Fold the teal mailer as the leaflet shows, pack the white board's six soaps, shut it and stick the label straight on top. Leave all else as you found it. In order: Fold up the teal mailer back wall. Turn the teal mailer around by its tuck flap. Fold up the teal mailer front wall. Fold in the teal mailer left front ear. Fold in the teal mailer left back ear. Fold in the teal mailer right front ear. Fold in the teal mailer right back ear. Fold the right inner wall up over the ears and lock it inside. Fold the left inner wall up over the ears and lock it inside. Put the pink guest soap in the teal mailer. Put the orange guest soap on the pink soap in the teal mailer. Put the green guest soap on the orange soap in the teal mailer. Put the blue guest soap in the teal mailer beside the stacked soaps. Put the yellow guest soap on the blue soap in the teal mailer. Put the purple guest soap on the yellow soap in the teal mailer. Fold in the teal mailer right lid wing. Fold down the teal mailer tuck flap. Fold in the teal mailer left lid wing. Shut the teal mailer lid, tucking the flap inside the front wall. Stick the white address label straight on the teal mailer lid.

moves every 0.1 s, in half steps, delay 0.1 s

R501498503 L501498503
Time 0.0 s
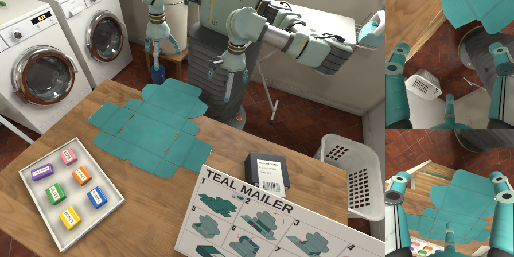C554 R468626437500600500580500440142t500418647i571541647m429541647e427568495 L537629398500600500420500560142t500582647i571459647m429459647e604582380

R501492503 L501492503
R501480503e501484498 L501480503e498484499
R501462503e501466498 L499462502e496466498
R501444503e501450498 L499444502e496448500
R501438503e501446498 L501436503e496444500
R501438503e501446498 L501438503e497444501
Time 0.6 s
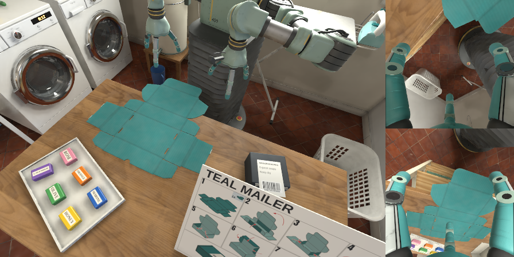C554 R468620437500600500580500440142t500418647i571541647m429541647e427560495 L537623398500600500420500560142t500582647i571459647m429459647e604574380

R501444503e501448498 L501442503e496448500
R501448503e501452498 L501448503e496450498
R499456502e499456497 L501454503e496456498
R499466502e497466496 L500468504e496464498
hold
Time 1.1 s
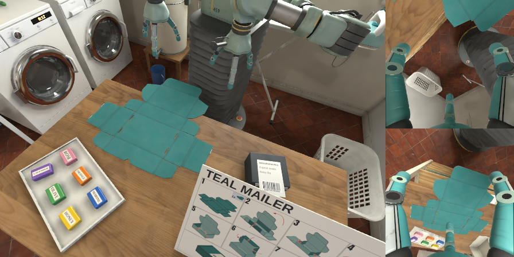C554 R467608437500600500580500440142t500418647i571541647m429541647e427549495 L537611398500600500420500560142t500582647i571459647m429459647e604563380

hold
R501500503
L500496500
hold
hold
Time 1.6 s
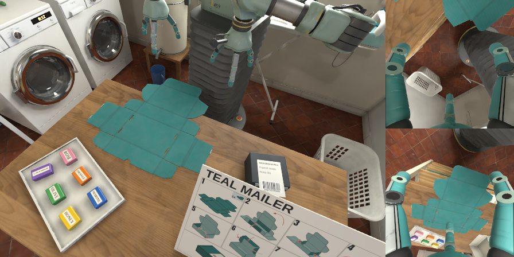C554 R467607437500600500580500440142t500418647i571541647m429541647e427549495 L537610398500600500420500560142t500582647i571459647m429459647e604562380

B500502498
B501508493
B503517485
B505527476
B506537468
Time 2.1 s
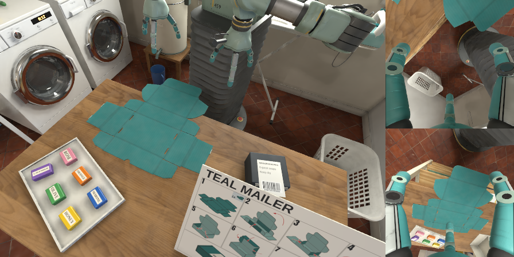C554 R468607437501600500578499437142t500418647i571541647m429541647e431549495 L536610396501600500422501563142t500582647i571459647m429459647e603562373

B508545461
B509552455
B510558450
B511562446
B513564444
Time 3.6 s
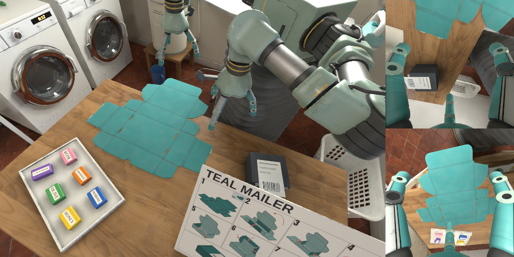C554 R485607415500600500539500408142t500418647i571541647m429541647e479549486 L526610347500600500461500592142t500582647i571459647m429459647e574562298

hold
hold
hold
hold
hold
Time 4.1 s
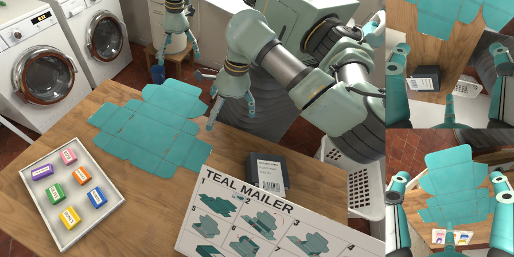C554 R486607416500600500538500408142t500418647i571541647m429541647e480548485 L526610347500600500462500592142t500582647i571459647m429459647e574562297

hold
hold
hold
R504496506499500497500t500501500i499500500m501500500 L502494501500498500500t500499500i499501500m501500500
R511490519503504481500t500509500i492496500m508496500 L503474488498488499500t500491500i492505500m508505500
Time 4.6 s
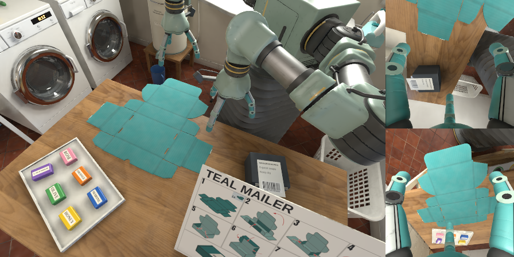C554 R486607415500600500538500408142t500418647i571541647m429541647e480549485 L526610346500600500462500592142t500582647i571459647m429459647e574562297

R519484534507506463500t500512500i490494500m510494500 L504450473497474496500t500488500i490506500m510506500
R527484549509510444500t500511500i491494500m509494500 L508434457495466496500t500489500i490505500m510506500
R532490558507510435500t500508499i491495499m509495499 L510430447497464496500t500492500i491505500m509505500
R535500564504514424500t500506500i491495500m509495500 L515432438497466496500t500494500i490505500m510506500
R537512569501516420500t500505500i491495500m509495500 L516434430497466496500t500495500i490506500m510506500
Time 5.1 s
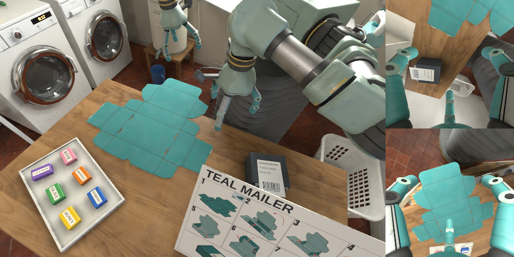C554 R491605423534594503531492405116t500433647i557533647m443533647e479555493 L527599338503600499444502583117t500567647i557467647m443467647e580555296

R539526570498518417500t500506500i490494500m510494500 L519440425497468496500t500495500i491506500m510505500
R539540570495520415500t500507500i490494500m510494500 L519446420497470496500t500493500i490506500m510505500
R538556568490524415500t500508500i490494500m510494500 L521450417497472496500t500492500i490506500m510506500
R537572565488526416500t500508500i490494500m510494500 L522452415497472496500t500492500i490506500m510506500
R537586560486530420500t500508500i490494500m510494500 L522454413496472498500t500492500i490506500m510506500
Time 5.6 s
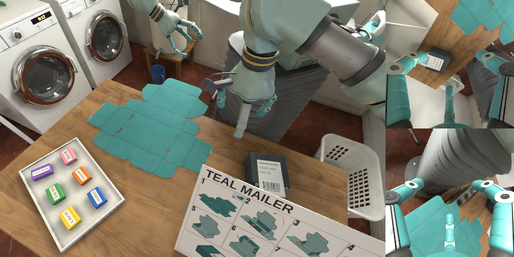C554 R501612438583555490505475403087t500443647i543525647m457525647e481579511 L531587320506600499426505567087t500557647i542476647m458475647e591548295

R537598556485534421500t500508500i490494500m510494500 L524458414498472499500t500491500i490506500m510506500
R534612550482538422500t500508500i489494500m511494500 L525462412498472499500t500491500i495502500m505503500
R531624542481542424500t500511500i489494500m511494500 L526464410498472499500t500489500i496502500m504502500
R527634531482548427500t500512500i489494500m511494500 L525468408498472499500t500488500
R522642519483552429500t500512500i489494500m511494500 L526472406497472501500t500494498i489506497m510506497
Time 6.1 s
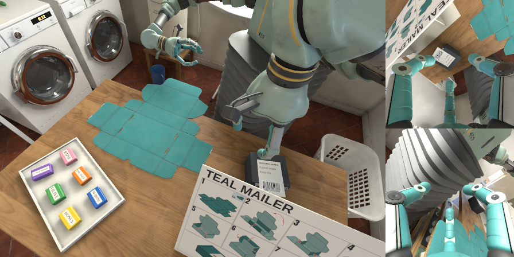C554 R509634448592496461462471412054t500457647i527516647m473516647e492607523 L535578300507600499413506549062t500542647i532481647m468481647e599543296

R515646501486556433500t500512500i489493500m511493500 L526476406497470501500t500497500i499501500m501501500
R504646482487558436500t500512500i489493500m511493500 L528478407499470502500t500498500
R493636454492560438500t500513500i490494500m510494500 L528482407499468502500i504498501m496498501
R481622430497560443500t500513500i494497499m506497499 L529488405499468502500
R468590411500554451500t500513500i496498499m504498499 L530498408501466503500
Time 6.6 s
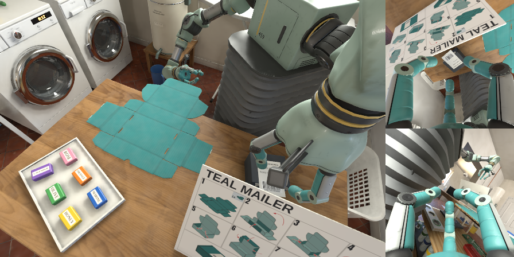C554 R508665444554452431419494441018t500477647i512507647m488507647e508639511 L541574279506600501404505528054t500536647i530483647m470483647e601540297

R460558400501544461500t500503499i495497498m505497498 L530506412500464504500
R456528403503534470500t500508495i486492492m514492492 L529514423500464504500
R458508408505526476500t500503499i498499499m502499499 L526520433500464504500
R461494421504520482500t500510497i491495495m509495495 L524528447502466505500
R468488433504514487500t500514494i484492489m516492489 L520530459501468507500
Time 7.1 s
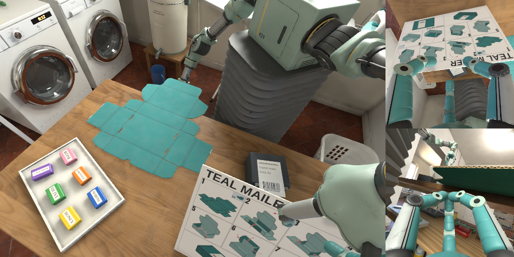C554 R498675423517443420407518467001t500488645i507502645m493502645e515650497 L546577260502600504400502501055t500536647i531482647m469482647e600542296

R479488456503508490500t500499502i503503502m497503502 L513520478
Rt500499501i499501500m501501500 L507508490499490502500
Rt500498502i504503502m496503502
Ri502502501m498502501
hold
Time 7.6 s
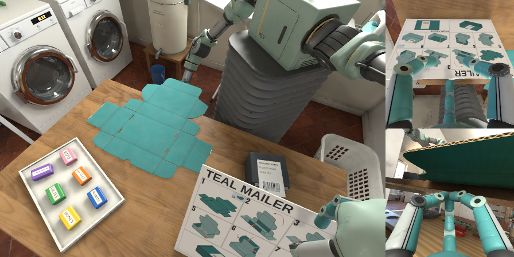C554 R495674416510443418407524472003t500489646i508504646m492504646e515650495 L548581256499600504401500489055t500536647i531482647m469482647e601545295

hold
hold
L502496505
R503494504 L503494508
hold
hold
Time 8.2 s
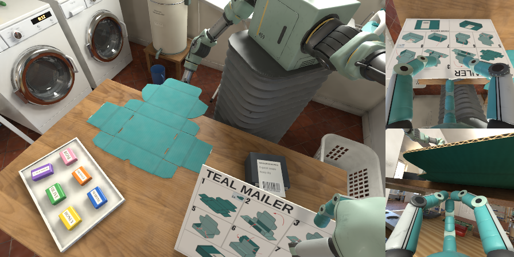C554 R495674416510443418407524472005t500489647i509505646m491505646e515649496 L548581256499600504401500489055t500536647i531482647m469482647e601545295

hold
hold
L491480536499490502500
L484468574498480499500
L478468614498474499500
L482486633498474499500e529508496
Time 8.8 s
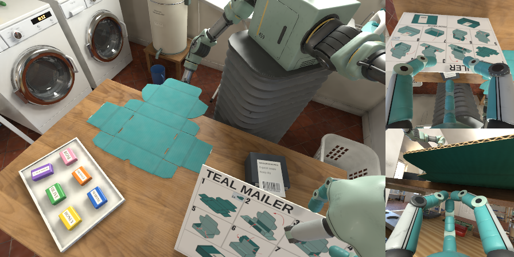C554 R495674416510444418407524472005t500489647i509505646m491505646e515649496 L546578263499600503402500482055t500536647i531482647m469482647e603545295

L483512639498476499500e526520493
L484532637498476499500
L482550632500478500500
L478560627500480500500
L474572621503484499500
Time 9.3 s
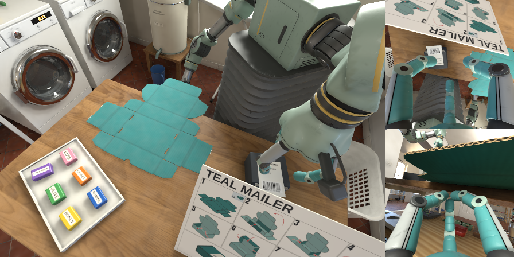C554 R495674416510443418407524472005t500489647i509505646m491505646e515649495 L542584295499600500407499463055t500536647i531482647m469482647e608551292

L471582615503484499500
L465592603502486501500
L458598595500486500500
L452604584500488500500
L447608577502488501500
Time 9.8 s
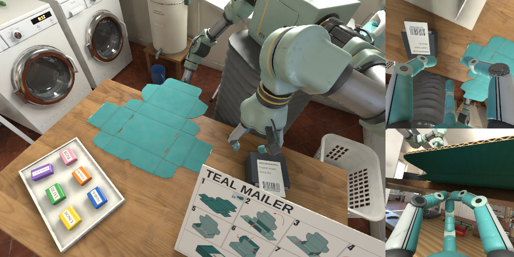C554 R495674416510443418407524472005t500489647i509505646m491505646e515649495 L535602316500600500411500454055t500536647i531482647m469482647e600559291

L444610564502490501500
L440610555502490501500
L440606542500492500500
L441600534500492500500
L444590524499494502500
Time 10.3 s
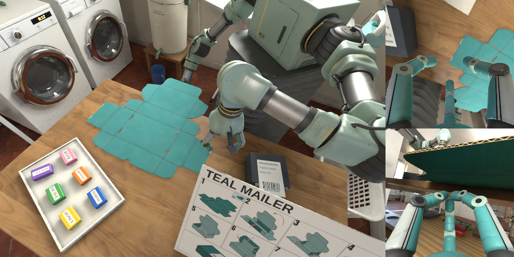C554 R495674416510443418407524472005t500489647i509505646m491505646e515649496 L521629329501600500415501447055t500536647i531482647m469482647e581574293

L447582517499494502500
L450574511
L454568507499496502500
L458560504499496502500
L463552502
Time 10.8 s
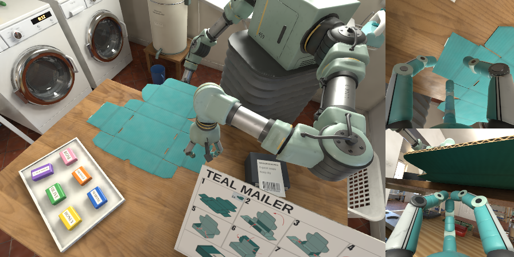C554 R495674416510443418407524472005t500489647i509505646m491505646e515649496 L509646331500600500417500444055t500536647i531482647m469482647e571583297

L477532502
L490514502
hold
hold
hold
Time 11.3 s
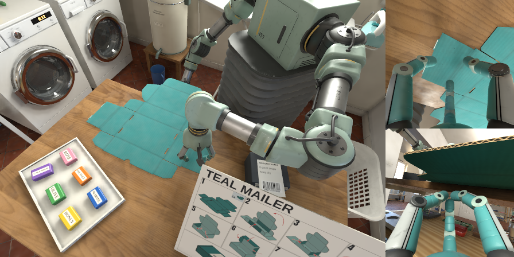C554 R495674416510443418407524472005t500489647i509505646m491505646e515649496 L506651331500600500418500443055t500536647i531482647m469482647e568586299

hold
hold
L500498500
hold
hold
L502496501
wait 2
L504516497
L504536495
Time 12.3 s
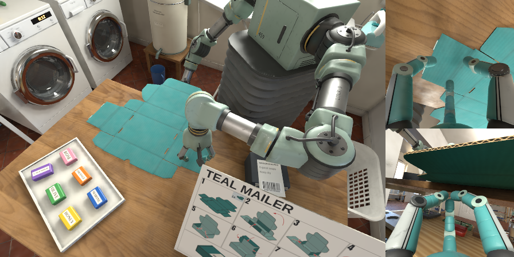C554 R495674416510443418407524472005t500489647i509505646m491505646e515649496 L506651331500600500417500444055t500536647i531482647m469482647e569586299

L504546495
L502536496
L502520501
hold
L502512501
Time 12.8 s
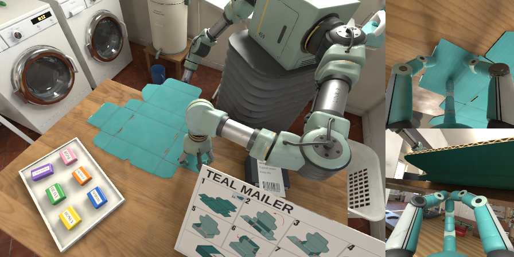C554 R495673416510443418407523472005t500489647i509505646m491505646e515649495 L506657330500600500418500443055t500536647i531482646m470482646e569590299

hold
hold
R504480495498506504500
R508460493498508504500e486482538 Lm499500501
R508452493498508504500e483476545 Li500500501
R506454496
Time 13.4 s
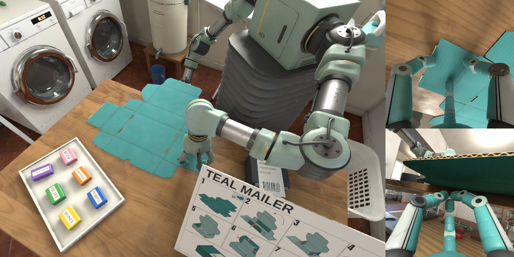C554 R495669415508443418406522475005t500489647i509505646m491505646e513647501 L506657330500600500418500443055t500535646i531482646m470482646e569590299

R502454496501500507500
R498446495503498512500
R492432489504496520500 Li499500502m499500502
R490422484506496525500
R485412472506494529500
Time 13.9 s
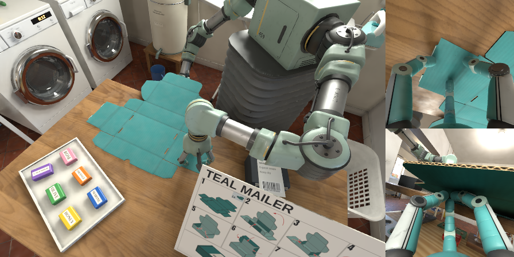C554 R495656414515446417404512475005t500489647i509505646m491505646e507639508 L506657330500600500418500443055t500535647i531482647m470482647e569589299

R481406462507494532500i501500501 Lm498500501
R473404447509496531500
R466406432510496529500i502501501
R462414419512498530500i503502501
R458424408512498530500
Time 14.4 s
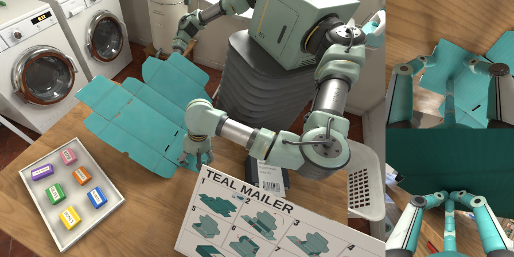C554 R489637402529457415404492472004t500489647i508504646m491505646e495626507 L506657330500600500418500443055t500535647i531482647m470482647e569589299

R454438402517500533500
R453452397521504535500i503502501 Lm497499501
R453470399524506536500
R458486404524508536500i501500500
R460500409529508536500i499499500
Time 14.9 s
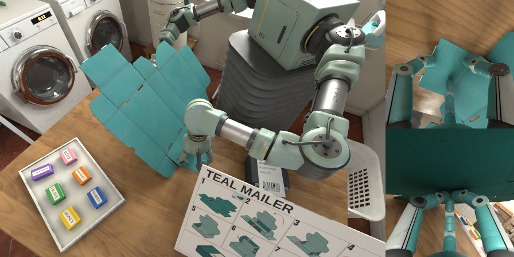C554 R478628380536479409409472471006t500489647i510506646m491505646e484613492 L506657330501600500418500443055t500535647i531482647m469482647e569589299

R462508414534512539500 Li500501500
R465516421536514540500
R469524427536514540500
R472532435533508536500
R475534441531504533500
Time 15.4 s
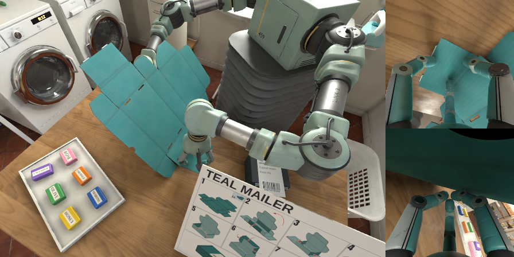C554 R470634362530513405417454468005t500489647i509505647m491505646e479600478 L506657330500600500418500443055t500536647i531482646m470482646e569589299

R478538449529500527500
R484536456526500524500 Lm497499501
R487534467520500519500
R490528475514500513500
R495518487
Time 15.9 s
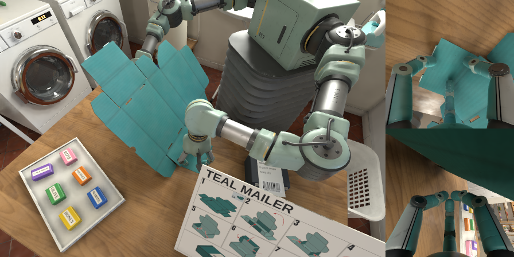C554 R466642354527532409425447459005t500489647i509505647m491505646e479594466 L506657330500600500418500443055t500535647i531482646m469482646e569589299

R500504496 Li500500501
R507484512495502496500
R515464529486504487500 Lm497499502
R522450551477504475500
R528446565469502467500 Li500500502
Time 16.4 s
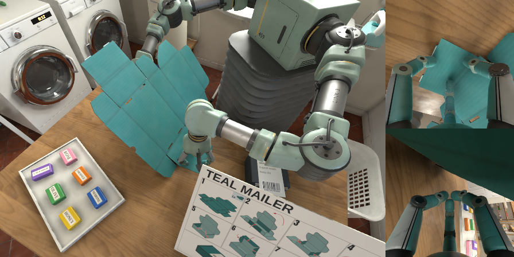C554 R467640355526529408424448462005t500489647i509505647m491505646e479594467 L506657330500600500418500443055t500535647i531482646m469482646e569589299

R535450575464496460500 Lm497499502
R537456580461492457500
R538466586459488456500
R539476588461488457500
R541488589467490459500
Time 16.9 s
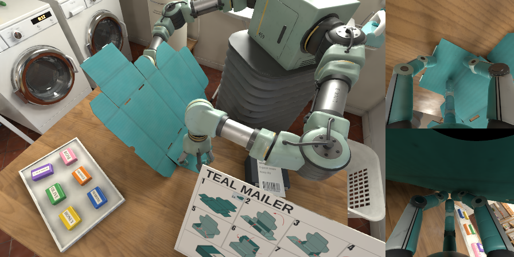C554 R476629374534490407411466471005t500489647i509506646m491505646e482609489 L506657330500600500418500443055t500535647i530483647m469482647e569589299

R541498589471492464500 Li501500501
R542514587475492465500 Lm496499501
R543528585477494469500
R543538585481496471500 Li501499501
R541536580485498475500
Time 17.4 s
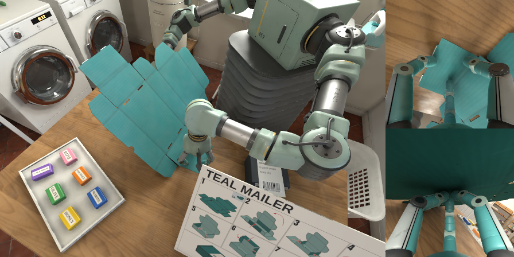C554 R485632393533463413405485471005t500490646i509505647m491505646e491622502 L506657330500600500418500443055t500535647i530483647m469482647e569589299

R530524557491500482500
hold
hold
hold
Rt500498501 Li501499501
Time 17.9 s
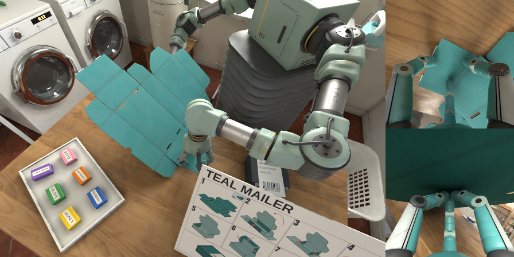C554 R488635401529457414404491472005t500490646i509505647m491505646e495625508 L506657330500600500418500443055t500535647i530483647m469482647e569589299

hold
R502500496
Lm496499501
R502500496 Li502498501
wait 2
R532522520497500492500
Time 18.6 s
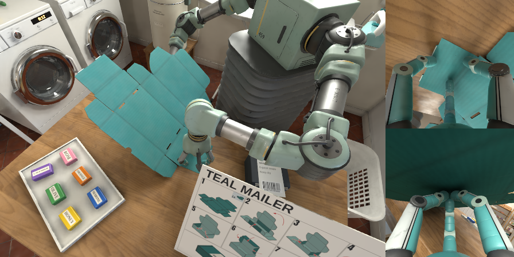C554 R488635400529457414405491472005t500489647i509505647m491505646e495625507 L506657330500600500417500444055t500535647i531482646m469482646e569589299

R561548539494502484500
R576574549492502476500
R568580542491504473500
R556584532492504471500e553562492 L504512502500500500500
R548584521494504471500
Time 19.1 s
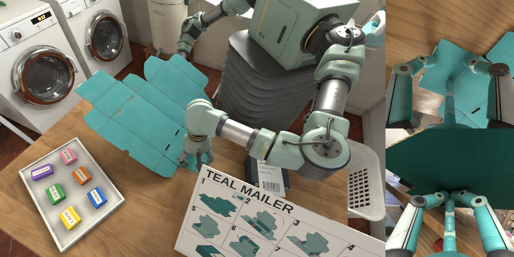C554 R500648408521450416404503473006t500488647i509505646m491505646e506637511 L506657330500600500417500444055t500535647i531482646m469482646e569590299

R537578511495504473500t500501500
R530570503495504478500
R517558502495504482500
R511550501497502488500i501500500
R504532502
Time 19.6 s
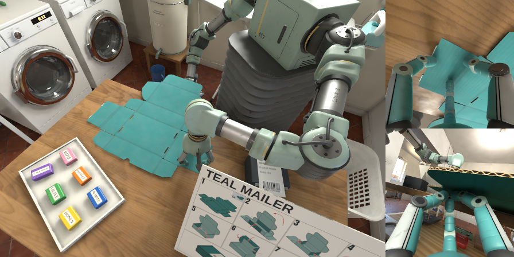C554 R507664410509443418405519476005t500489647i509505646m491505646e515647504 L506657330500600500417500444055t500535647i531482646m469482646e569590299

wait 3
Lm495499502
hold
hold
R499498502 Lt500501500
hold
hold
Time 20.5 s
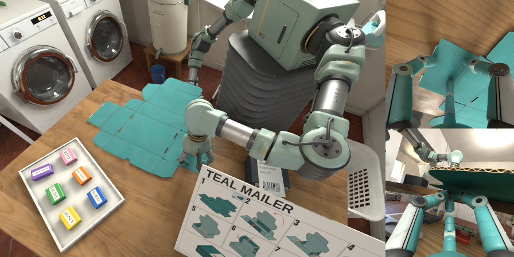C554 R507667410508443418405521476005t500489647i510506646m491505646e516648503 L506657330500600500417500444055t500536647i531482646m469482646e569590299

hold
L504494500t500496500i498501501m501501501
L502474501498504504500t500492500i494503500m505503500
L493462505498520517500t500490497i487507496m514507496
L482456514499540533500t500480492i474515487m527515487
L476462517499554544500t500474488i468519480m533519480
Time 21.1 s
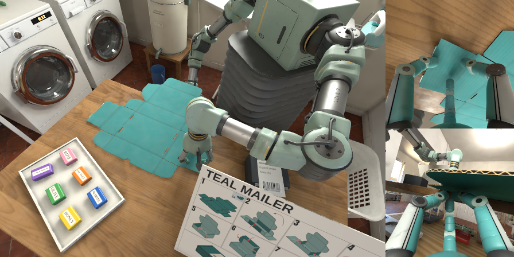C554 R506667410508443418405521476005t500489647i510506646m491505646e516648503 L505653330495600500414496449036t500527645i522487645m478487645e571588298

L471468519500558547500t500504503i505497504m495497504
L463478522499558548500t500508506i509495508m491495508
L455488525500558547500t500513507i515489509m485489509
L451496527500560547500t500505502i508495504
L448500528499560548500
